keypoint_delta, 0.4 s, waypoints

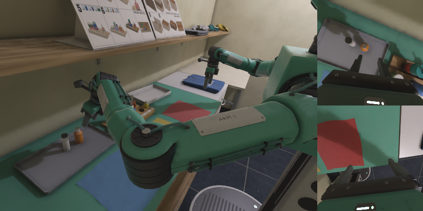R 369 384 1067, 0 100 0, 50 0 87, 110. L -249 428 601, -40 91 14, 32 0 95, 48. Base. Camera 546, 5 48 88, 99 -10 0

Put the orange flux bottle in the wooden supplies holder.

R500500500 L453519492500501498502501498 B500500500
